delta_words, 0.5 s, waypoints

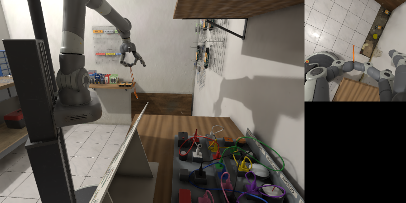R -158 187 1306, 11 96 25, 94 -18 29, 0, tips 0 -14 158, 30 95 176, 0 4 161, -30 95 176. Base. Camera 1336, 0 34 94, 100 0 0

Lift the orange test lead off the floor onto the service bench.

R right 0t500508496m500487492
